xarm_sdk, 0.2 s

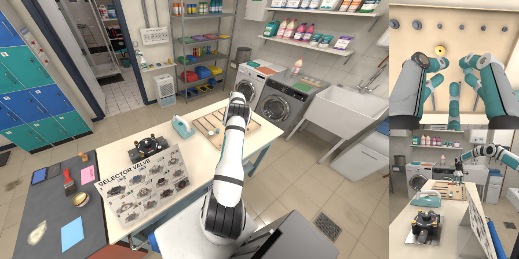R 531 -533 122, -1 2 -100, 78 62 0, 39, tips 0 -27 146, 26 -9 146, 16 22 146, -16 22 147, -26 -9 147. Base. Head -33 44. Camera 11 138 856, 59 -39 -70, -55 -83 0
arm.set_servo_cartesian([531.2, -533.4, 122.5, -179.9, -1.1, 128.6])
arm.set_gripper_position(208)
arm.move_thumb(0.0, -27.3, 146.4)
arm.move_index(25.8, -8.7, 146.3)
arm.move_middle(16.3, 21.9, 146.1)
arm.move_ring(-15.9, 22.2, 146.5)
arm.move_little(-25.9, -8.6, 146.7)
base.move(0.0, 0.0, 0.0)
head.move(-33.5, 44.5)

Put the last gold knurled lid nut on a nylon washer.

arm.set_servo_cartesian([526.8, -564.9, 84.9, -179.6, -0.6, 133.6])
arm.set_gripper_position(209)
arm.move_thumb(0.0, -26.8, 145.8)
arm.move_index(25.9, -9.0, 146.1)
arm.move_middle(17.1, 22.2, 146.3)
arm.move_ring(-15.9, 22.3, 146.3)
arm.move_little(-25.9, -8.7, 146.7)
base.move(-0.1, -0.2, 0.0)
